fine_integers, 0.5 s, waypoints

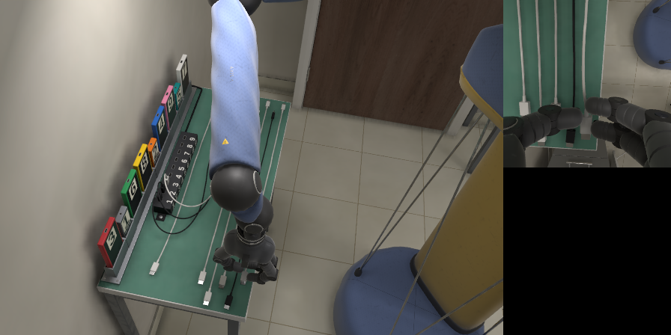R 666 -109 845, 2 -2 -100, -80 60 -3, 5, tips 0 -17 158, 15 7 161, -15 15 161. Base. Camera 896 324 1889, -28 -54 -79, -91 41 4
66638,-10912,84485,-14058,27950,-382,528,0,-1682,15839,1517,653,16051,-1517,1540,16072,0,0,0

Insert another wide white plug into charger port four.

64697,-12655,90867,-12016,23903,-1958,0,0,-1439,15706,1517,385,15913,-1517,1185,15925,10,0,6
